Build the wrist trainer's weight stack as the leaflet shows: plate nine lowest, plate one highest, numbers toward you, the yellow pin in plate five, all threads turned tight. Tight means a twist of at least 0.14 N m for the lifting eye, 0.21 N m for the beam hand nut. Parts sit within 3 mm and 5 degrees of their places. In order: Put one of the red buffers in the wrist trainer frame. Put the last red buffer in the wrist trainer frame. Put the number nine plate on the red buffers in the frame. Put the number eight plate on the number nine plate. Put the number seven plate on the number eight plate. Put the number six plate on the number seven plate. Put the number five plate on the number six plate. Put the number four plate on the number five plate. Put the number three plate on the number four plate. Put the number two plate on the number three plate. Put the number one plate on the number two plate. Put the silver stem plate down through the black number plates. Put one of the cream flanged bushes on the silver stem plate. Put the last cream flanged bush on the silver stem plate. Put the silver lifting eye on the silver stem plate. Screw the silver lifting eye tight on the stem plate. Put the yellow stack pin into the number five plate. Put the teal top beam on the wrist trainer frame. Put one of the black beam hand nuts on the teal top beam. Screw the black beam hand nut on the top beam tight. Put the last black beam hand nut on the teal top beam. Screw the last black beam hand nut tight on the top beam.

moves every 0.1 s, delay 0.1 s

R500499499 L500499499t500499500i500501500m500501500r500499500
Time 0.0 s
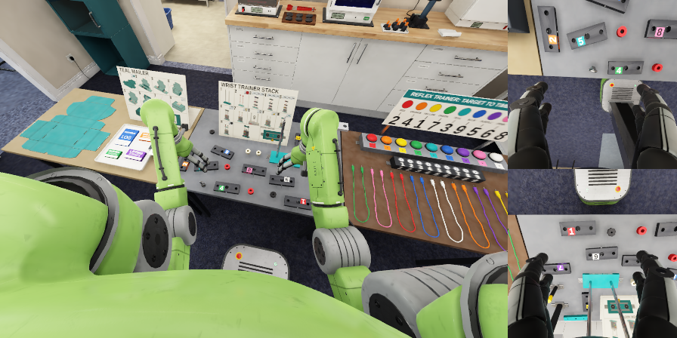C559 R543642332500600500402500521126t518426647i518574647m482574647r482426647e548606260 L435642344500600500598500479126t518574647i518426647m482426647r482574647e450607273

R505501499 L499499505t500494500i500506500m500506500r500494500
R514504499500498500500 L497499514t500488500i500512500m500512500r500488500
R525508499500497500500 L496500522t500489500i500511500m500511500r500489500
R535511499500496500500 L496501526500502499500t500491500i500511500m500511500r500489500
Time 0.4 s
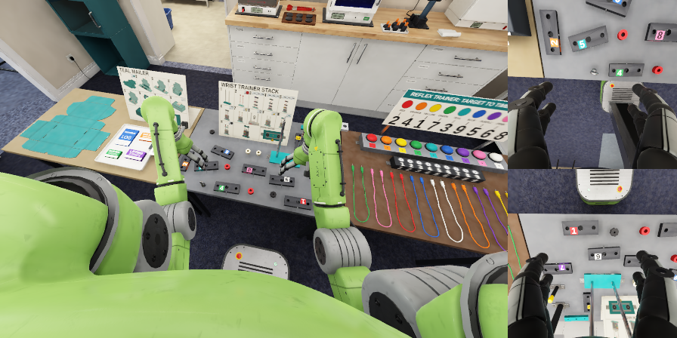C559 R547644332500600500402500519126t518426647i518574647m482574647r482426647e549606260 L434642348500600500598500479113t518565647i518435647m482435647r482565647e449606276

R544514499500495500500 L501503522501505498500t500494500i500511500m500511500r500489500
R551516499500495500500 L508506514501508496500t500495500i500511500m500511500r500489500
R550516498501495500500 L516510505501513493500t500495500i500511500m500511500r500489500
R544514498501495499500 L523513498501517490500t500493500i500511500m500511500r500489500
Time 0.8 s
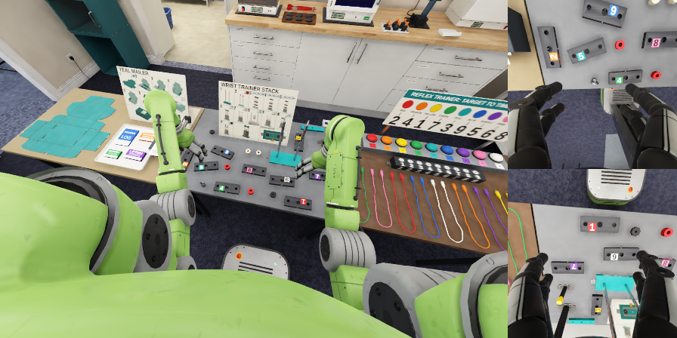C559 R565650332499600499401499513126t518426647i518574647m482574647r482426647e553609259 L435645355504600499596496471091t518556647i518449647m482449647r482551647e448606284

R534510498500496499500 L530516493501522487500t500492500i500511500m500511500r500489500
R524507499500497499500 L536519490502526484500t500492500i500511500m500511500r500489500
R514504499 L539521488503528482500t500491500i500512500m500512500r500488500e503509491
L540523486504528481500t500491500i500511500m500511500r500489500e503509490
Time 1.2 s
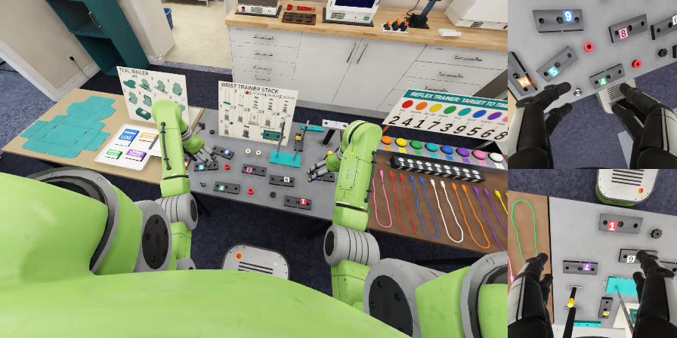C559 R578654331499600500400499507126t518426647i518574647m482574647r482426647e557611260 L449652353523597496578479442068t518546647i518462647m482462647r482538647e448609283

L540522484505527480500t500492500i500505500m500505500r500495500e503508489
L541523483507527479500t500489500i500504500m500504500r500496500
R500499499 L542522484509527479500t500496499i500507498m500507498r500493498
L542523484511526479500t500487497i500522494m500522494r500478494
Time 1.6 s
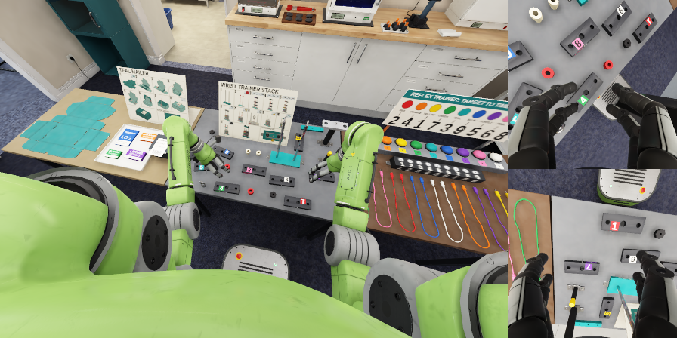C559 R579654331500600500400500507126t518426647i518574647m482574647r482426647e557611260 L466661346546588490542468415048t518534647i518470647m482470647r482530647e450614278

L541524484513524478500t500496500i500499500m500499500r500501500
L541525484514523478500t500492499i500505499m500505499r500495499
L540525484515521478500t500502501i500489502m500489502r500511502
L538525485515519479500
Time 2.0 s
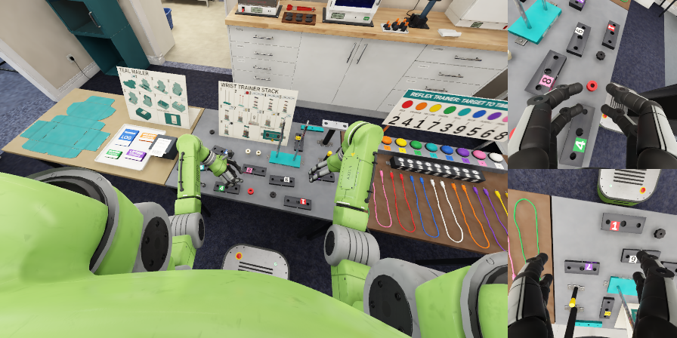C559 R579654331500600500400500507126t518426647i518574647m482574647r482426647e557611260 L484671340566573484501478402031t518526646i518479645m482479645r482521645e451622273

L532526487513515482500i500493502m500493502
L524525490511511486500i500497501m500497501r500503501
L516524493508506491500
L508521496505503495500
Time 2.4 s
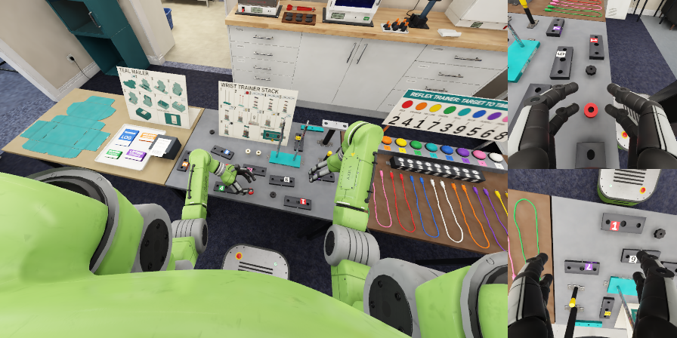C559 R579654331500600500400500507126t518426647i518574647m482574647r482426647e557611260 L497682335579558480477498403042t518529646i518471647m482471647r482529646e452630271

L503514498
L501507499
hold
L500500499500500500500
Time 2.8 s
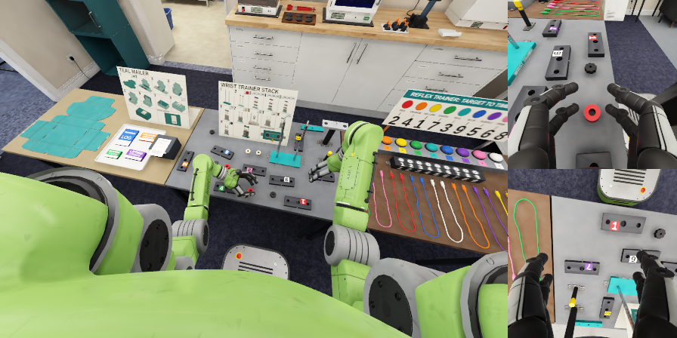C559 R579654331500600500400500507126t518426647i518574647m482574647r482426647e557611260 L498686334580557481476500403042t518529646i518471647m482471647r482529647e452632272

L499499499
hold
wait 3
L500499498
R500499498
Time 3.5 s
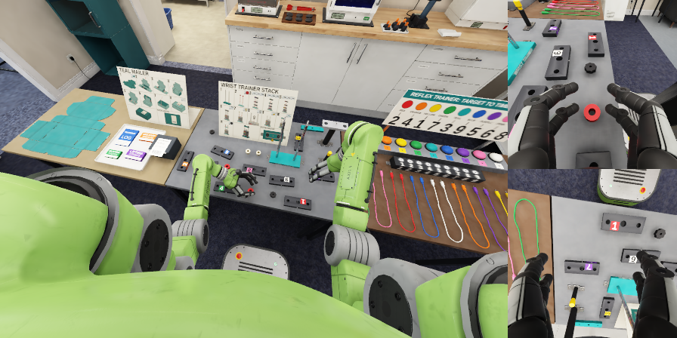C559 R579654331500600500400500507126t518426647i518574647m482574647r482426647e557611260 L498686334580557481476500403042t518529646i518471647m482471647r482529647e452632272

hold
hold
hold
L500505500
L500511500
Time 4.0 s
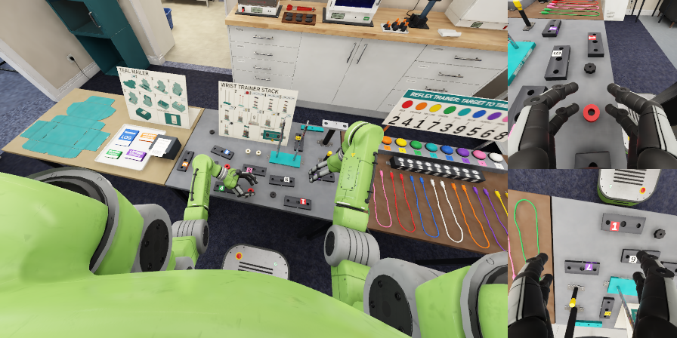C559 R579654331500600500400500507126t518426647i518574647m482574647r482426647e557611260 L498686334580557481476500403042t518529646i518471647m482471647r482529647e452632272

L499512499
L499510499
L499507499
L500506500
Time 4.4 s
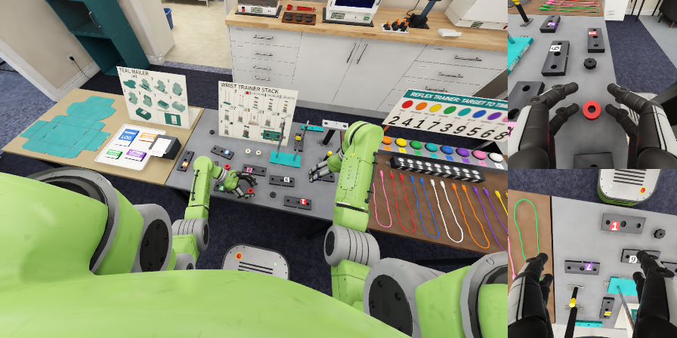C559 R579654331500600500400500507126t518426647i518574647m482574647r482426647e557611260 L498691334580557480476500403042t518529646i518471647m482471647r482529647e452632273

hold
hold
hold
hold
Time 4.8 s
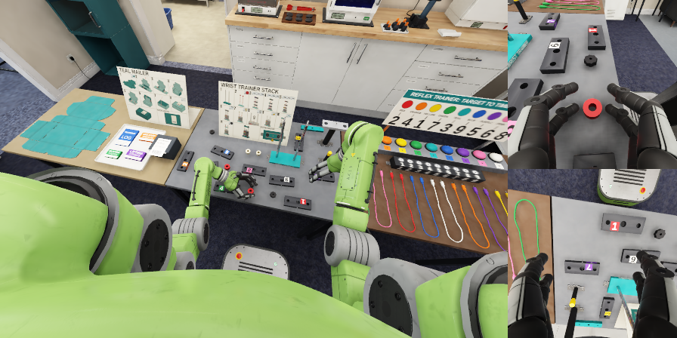C559 R579654331500600500400500507126t518426647i518574647m482574647r482426647e557611260 L498692334580557481476500403042t518529646i518471647m482471647r482529647e452633273

Lm500508502r500492502
Lm500514498r500486498
Lm500515497r500485497
Lm500515495r500485495
Lm500516494r500484494
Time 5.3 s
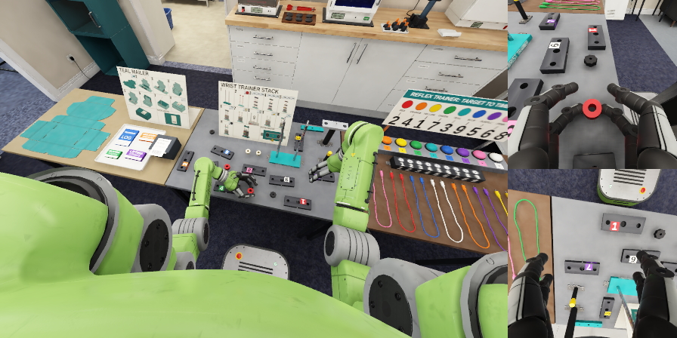C559 R579654331500600500400500507126t518426647i518574647m482574647r482426647e557611260 L498692334580557481476500403042t518529646i518471647m482480646r482520646e452633273

hold
hold
hold
hold
L500491499
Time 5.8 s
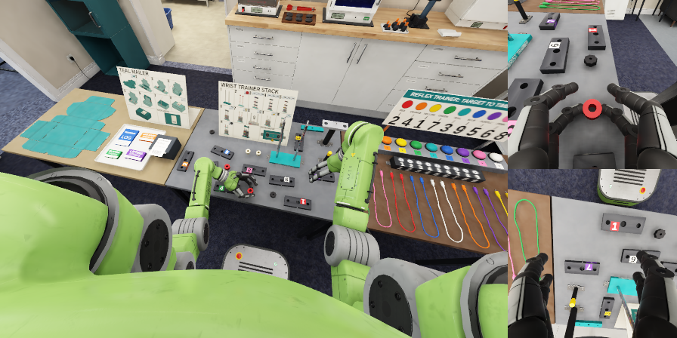C559 R579654331500600500400500507126t518426647i518574647m482574647r482426647e557611260 L498692334580557481476500403042t518529646i518471647m482481646r482520646e452633273

L500482499
L501471500500499500500
L504464501500498500500
L512457507500496501500
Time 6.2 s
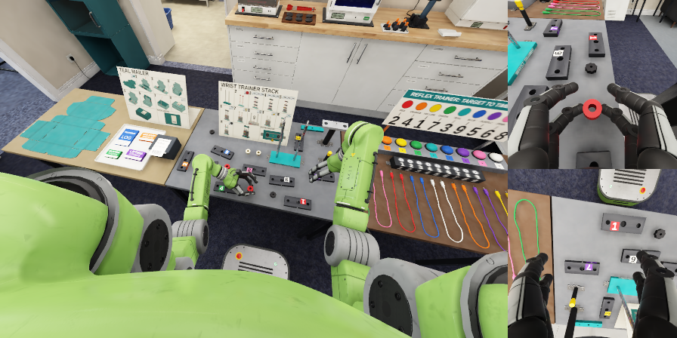C559 R579654331500600500400500507126t518426647i518574647m482574647r482426647e557611260 L498684335580558482478500403042t518529646i518471647m482481646r482520646e452631271

L521454513500493502500e503494498
L529451520500490503500
L534450523499487503500
L537448525500486502500
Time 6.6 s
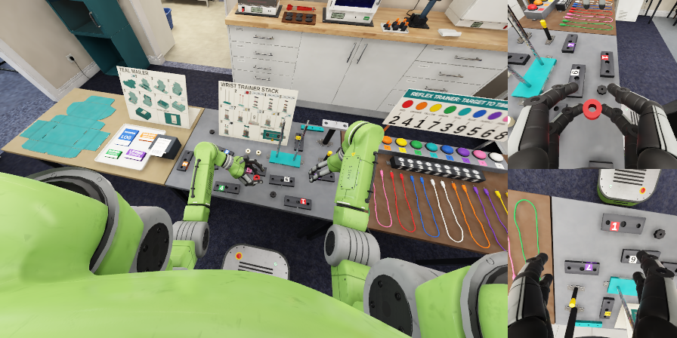C559 R579654331500600500400500507126t518426647i518574647m482574647r482426647e557611260 L509662343579561493491499400042t518529646i518471647m482481646r482520646e454627270

L538449525500485502500
L538449526501485501500
R499499499 L538450527501485501500
L539451527501485500500
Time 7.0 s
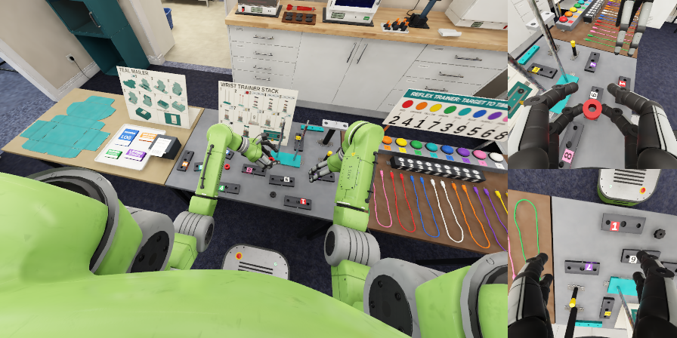C559 R579654331500600500400500507126t518426647i518574647m482574647r482426647e557611260 L523644352577563507510499400042t518529646i518471647m482481646r482520646e457623274

L539451528501484499500
L539452529502484498500
L538452529502484498500
L538456529502485497500
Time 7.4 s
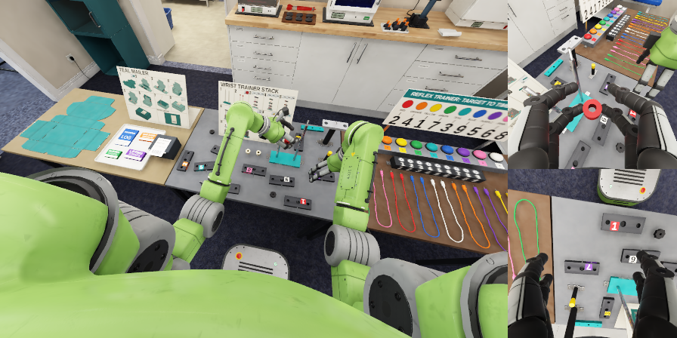C559 R579654331500600500400500507126t518426647i518574647m482574647r482426647e557611260 L540625364574563524531500405042t518529646i518471647m482481646r482520646e464617283

L537461529502486497500
L532470526502488497500
L526479523502490497500
L518492517502493498500
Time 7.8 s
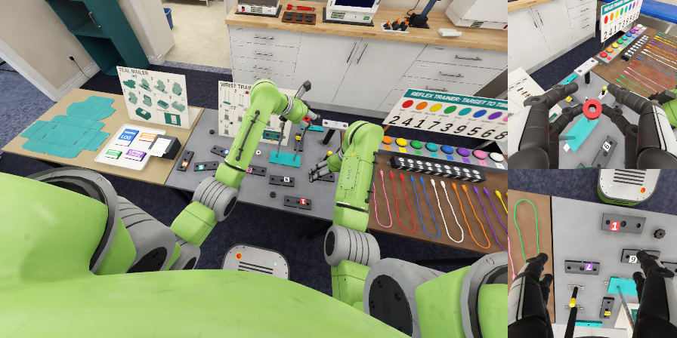C559 R579654331500600500400500507126t518426647i518574647m482574647r482426647e557611260 L554610376571559538547500412042t518529646i518471647m482481646r482520646e474609292

L512502511502496498500
L505511505501498499500
L500514501
L498510499
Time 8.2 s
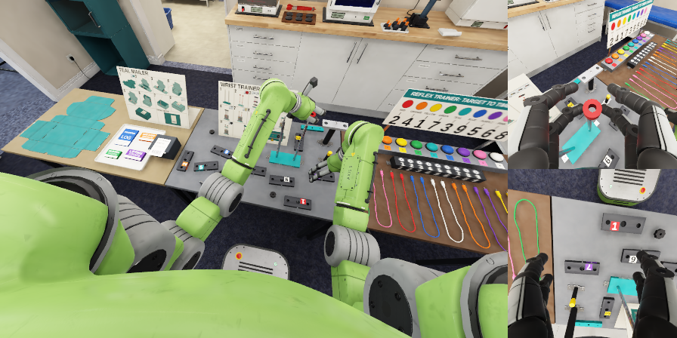C559 R579654331500600500400500507126t518426647i518574647m482574647r482426647e557611260 L559611380570558542552500414042t518529646i518471647m482481646r482520646e477608295

L499504499
hold
hold
L499504500
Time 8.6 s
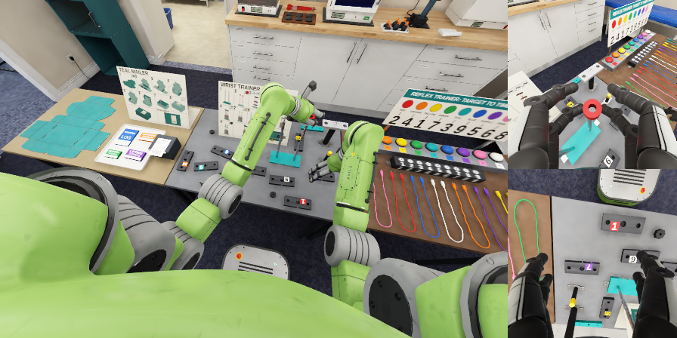C559 R579654331500600500400500507126t518426647i518574647m482574647r482426647e557611260 L559613380570557542552500414042t518529646i518471647m482481646r482520646e477609294

L498509501
L498513500
L499513500
L499511499
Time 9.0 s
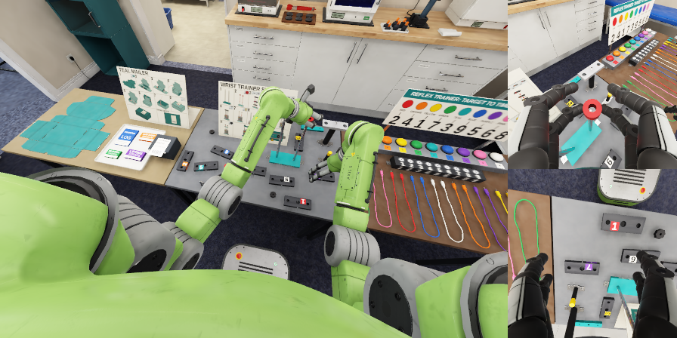C559 R579654331500600500400500507126t518426647i518574647m482574647r482426647e557611260 L559617381570558542552500414042t518529646i518471647m482481646r482520646e477610294

Re500499501 L499508499e500507500
hold
L499501499
hold
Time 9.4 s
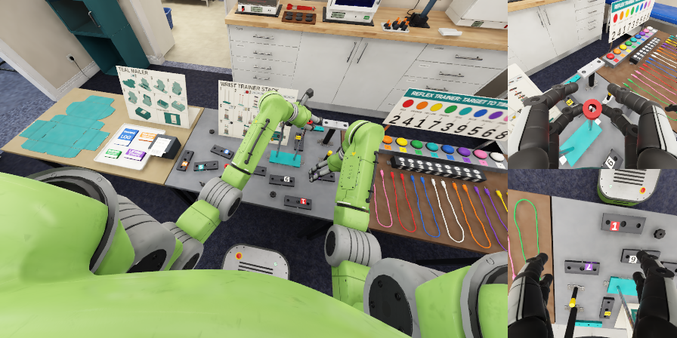C559 R579653331500600500400500507126t518426647i518574647m482574647r482426647e557610260 L559620381570557542552500414042t518529646i518471647m482481646r482520646e476612293

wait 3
L498502500500499500500
L496505500
L496509500
L497514499
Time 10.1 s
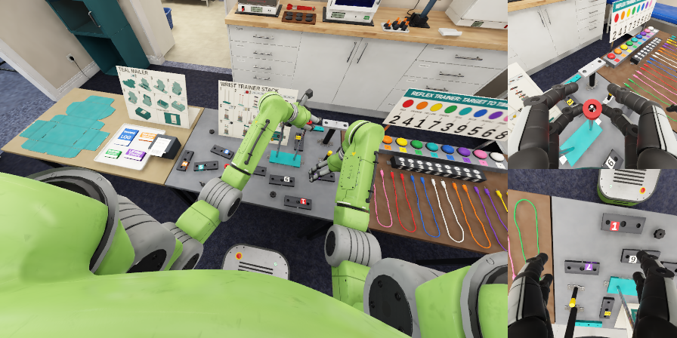C559 R579653331500600500400500507126t518426647i518574647m482574647r482426647e557610260 L558621381570558543553500415042t518529646i518471647m482481646r482520646e476613293

L499523499
L499532499
L499542499
L498550499
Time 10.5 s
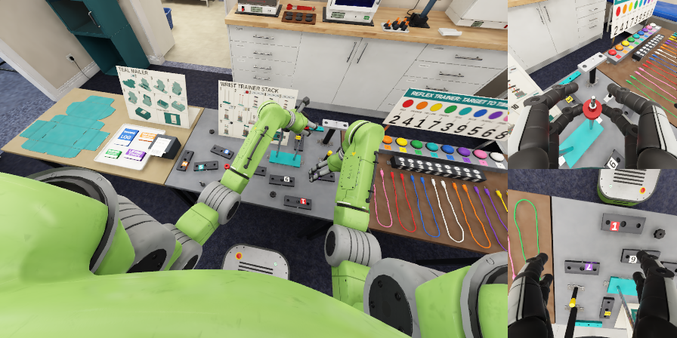C559 R579653331500600500400500507126t518426647i518574647m482574647r482426647e557610260 L558630381570558543552500415042t518529646i518471647m482481646r482520646e475616292

L498555499
L499556499
L499557499
L499557499
